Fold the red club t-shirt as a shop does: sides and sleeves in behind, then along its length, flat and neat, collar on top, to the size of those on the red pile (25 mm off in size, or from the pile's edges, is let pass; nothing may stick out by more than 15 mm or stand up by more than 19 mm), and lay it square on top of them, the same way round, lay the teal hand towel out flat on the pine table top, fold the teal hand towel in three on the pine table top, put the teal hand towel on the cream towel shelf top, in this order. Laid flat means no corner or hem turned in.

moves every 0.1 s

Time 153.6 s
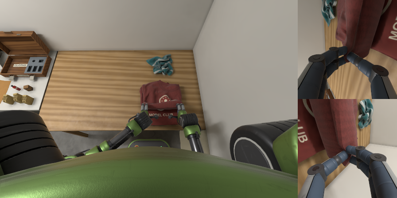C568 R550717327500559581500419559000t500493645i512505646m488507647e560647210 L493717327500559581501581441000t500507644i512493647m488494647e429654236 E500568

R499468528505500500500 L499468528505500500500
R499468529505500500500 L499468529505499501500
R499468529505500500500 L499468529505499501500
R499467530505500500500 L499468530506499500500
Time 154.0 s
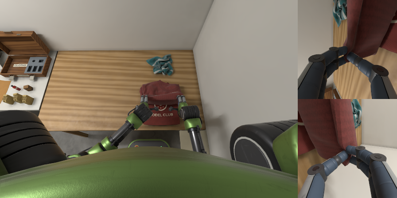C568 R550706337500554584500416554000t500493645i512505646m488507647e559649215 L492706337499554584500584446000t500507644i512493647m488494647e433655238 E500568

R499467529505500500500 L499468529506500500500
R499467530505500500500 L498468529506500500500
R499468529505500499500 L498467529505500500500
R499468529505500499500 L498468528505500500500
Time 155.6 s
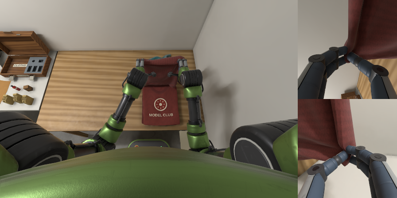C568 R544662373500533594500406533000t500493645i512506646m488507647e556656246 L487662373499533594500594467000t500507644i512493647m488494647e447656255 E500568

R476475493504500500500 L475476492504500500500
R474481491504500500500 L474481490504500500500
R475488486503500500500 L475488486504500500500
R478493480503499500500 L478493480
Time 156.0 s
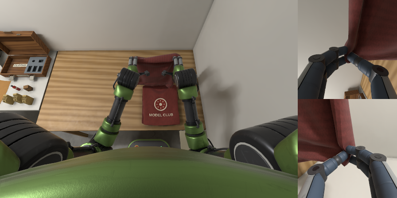C568 R535655371500529596500404529000t500493645i512506646m488507647e556656246 L478655370500529596500596471000t500507644i512493647m488494647e445656250 E500568

R481496474503499500500 L480496474503499500500
R484498471 L483497471
R487499473502500500500 L487498474
R491499479 L491499479502500501500
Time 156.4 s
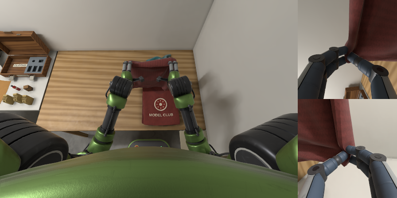C568 R529654362499526596500404526000t500493645i512506646m488507647e560656239 L472654361499527596501596473000t500507644i512493647m488494647e440656239 E500568

R495500487 L495500488
L497500494
hold
hold
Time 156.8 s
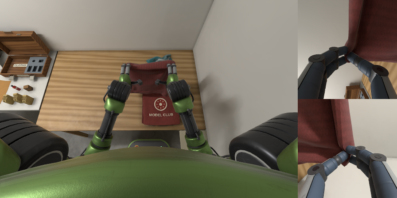C568 R528654359499526597500403526000t500493645i512506646m488507647e561655237 L471654359499525597500597475000t500507644i512493647m488494647e439655236 E500568

R500499499
hold
hold
L501499498
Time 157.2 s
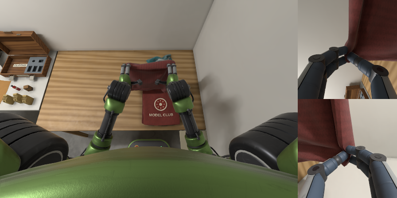C568 R528654359499526597500403526000t500493645i512506646m488507647e561655237 L471654358499525597500597475000t500507644i512493647m488494647e439655236 E500568

R500499498
hold
hold
hold
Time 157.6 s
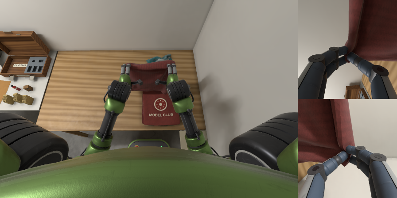C568 R528654359499526597500403526000t500493645i512506646m488507647e561655237 L471654358499525597500597474000t500507644i512493647m488494647e438655236 E500568

hold
hold
hold
hold
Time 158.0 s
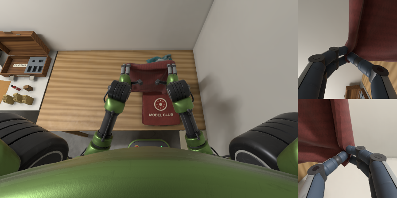C568 R528654359499526597500403526000t500493645i512506646m488507647e561655237 L471654358499525597500597475000t500507644i512493647m488494647e438655236 E500568

hold
hold
hold
hold
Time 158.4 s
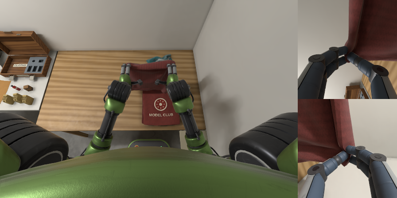C568 R528654359499526597500403526000t500493645i512506646m488507647e561655237 L471654358499525597500597475000t500508644i512493647m488494647e438655236 E500568

hold
hold
hold
B499502500
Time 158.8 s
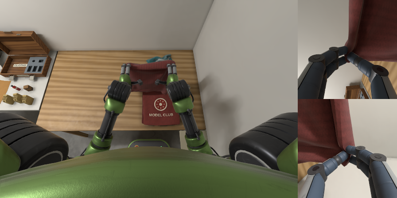C568 R528654359499526597500403526000t500493645i512506646m488507647e561655237 L471654358499525597500597475000t500508644i512493647m488494647e438655236 E500568

B498503500
B497504500
L499499497500500499500 B496505500
L499499498 B495507500
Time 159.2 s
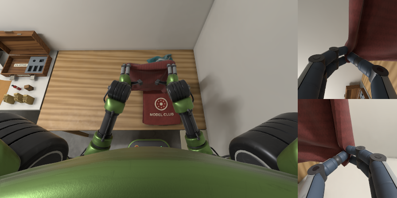C568 R528654359499526597500403526000t500493645i512506646m488507647e561655237 L471654358499526597500597474000t500508644i512493647m488494647e438655235 E500568

B495507500
B495508500
R500499499 B494508500
B494509500
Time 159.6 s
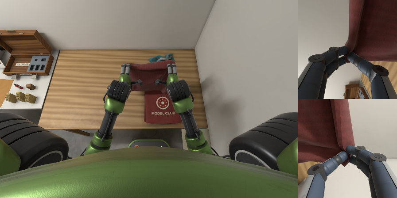C568 R528654359499526597500403526000t500493645i512506646m488507647e561655237 L471654358499526597501597474000t500508644i512493647m488494647e438655236 E500568

B494508500
L500499498 B494509500
B493509500
B494509500
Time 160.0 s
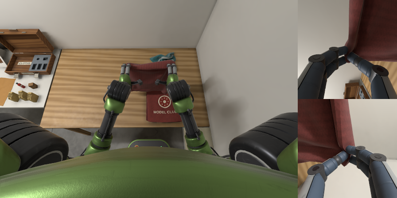C568 R528654359499526597500403526000t500493645i512506646m488507647e561655237 L471654358499526597501597474000t500508644i512493647m488494647e438655236 E500568

B494508500
B495507500
B495506500
B496506500
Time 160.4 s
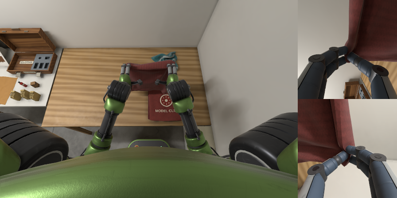C568 R528654359499526597500403526000t500493645i512506646m488507647e562655237 L471654358499526597501597474000t500508644i512493647m488494647e439655236 E500568

B496505499
B497504499
B498503500
hold
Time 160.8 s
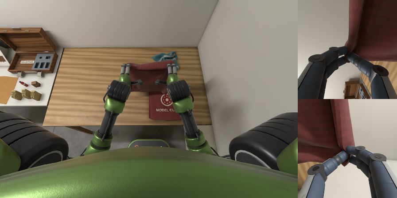C568 R528654359499526597500403526000t500493645i512506646m488507647e562655237 L471654358499526597501597474000t500508644i512493647m488494647e439655236 E500568

hold
hold
hold
hold
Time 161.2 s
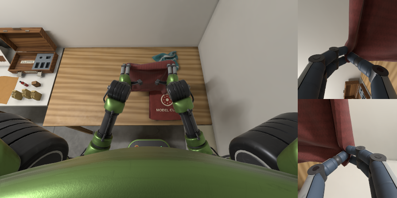C568 R528654359499526597500403526000t500493645i512506646m488507647e561655237 L471654358499526597501597474000t500508644i512493647m488494647e438655235 E500568

hold
hold
hold
hold
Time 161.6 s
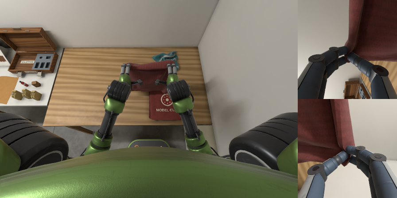C568 R528654359499526597500403526000t500493645i512506646m488507647e561655237 L471654358499526597501597474000t500508644i512493647m488494647e439655236 E500568

hold
hold
hold
hold
hold
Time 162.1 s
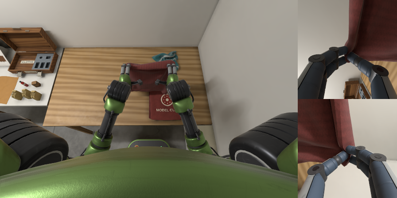C568 R528654359499526597500403526000t500493645i512506646m488507647e561655237 L471654358499526597501597474000t500508644i512493647m488494647e439655236 E500568

hold
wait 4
B500504500
B501512500
B501523500
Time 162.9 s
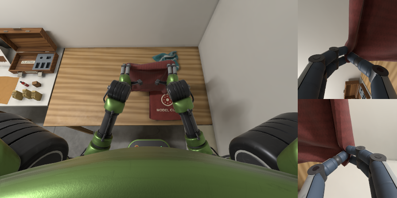C568 R527654359499526597500403526000t500493645i512506646m488507647e560655237 L470654358499526597500597474000t500508644i512493647m488494647e437655236 E500568

B501533500
B502543500
B503551500
B503557500
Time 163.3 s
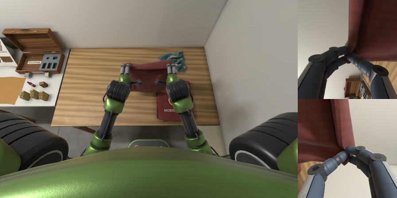C568 R527654359499526597500403526000t500493645i512506646m488507647e560655237 L470654358499526597501597474000t500508644i512493647m488494647e437655236 E500568

B502561500
B503564500
B503565499
B503564499
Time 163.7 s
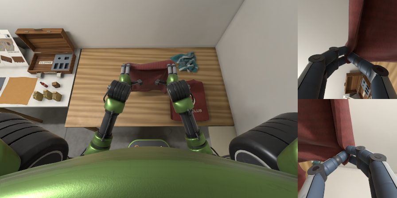C568 R528654359499526597500403526000t500493645i512506646m488507647e561655237 L471654358499526597501597474000t500508644i512493647m488494647e438655236 E500568

B503562500
B503558500
B502552500
B502545500
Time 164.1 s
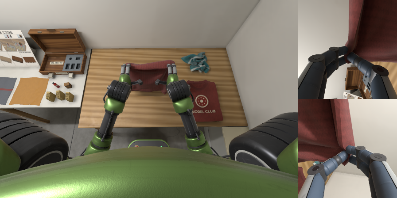C568 R528654359499526597499403526000t500493645i512506646m488507647e563655237 L471654358499526597501597474000t500508644i512493647m488494647e440655235 E500568

B502537500
B501527500
B500516500
hold
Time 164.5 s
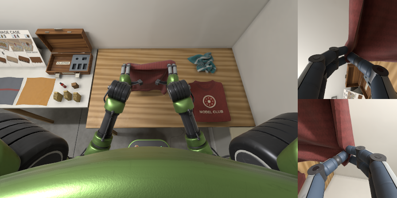C568 R529654359499526597499403526000t500493645i512506646m488507647e563655236 L472654358500526597501597474000t500508644i512493647m488494647e441655236 E500568

B494502500
B483503500
B470507500
B459510500
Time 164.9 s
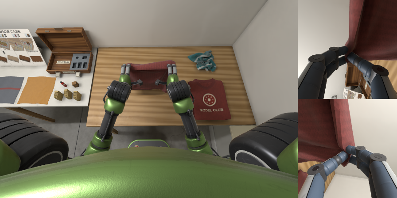C568 R527655357499527596500404527000t500493645i512506646m488507647e560655233 L470655357499526596500596474000t500508644i512493647m488494647e436655232 E500568

B450513500
B442514500
B437515500
B435515500
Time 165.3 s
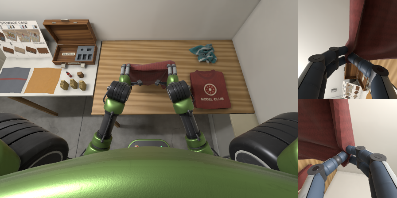C568 R528654358499526597499403526000t500493645i512506646m488507647e563655236 L471654358499526597501597474000t500508644i512493647m488494647e439655235 E500568

B435515500
B437514501
B440514501
B446513500
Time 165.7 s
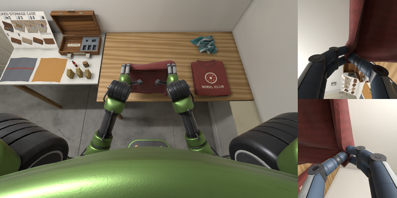C568 R528654359499526597500403526000t500493645i512506646m488507647e561655237 L471654359499526597501597474000t500508644i512493647m488494647e438655236 E500568

B454511500
B465508500
B476506500
B487503500
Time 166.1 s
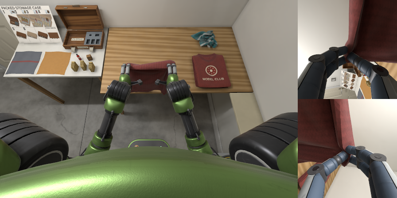C567 R528653360499526597500403526000t500493645i512506646m488507647e562655239 L471654359499525597501597475000t500508644i512493647m488494647e439655238 E500568

hold
hold
hold
hold
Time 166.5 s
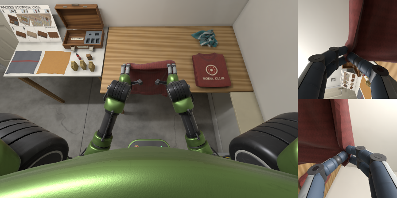C568 R528654358499526596500404526000t500493645i512506646m488507647e561655236 L471654358499526597501597474000t500508644i512493647m488494647e438655235 E500568

hold
hold
hold
hold
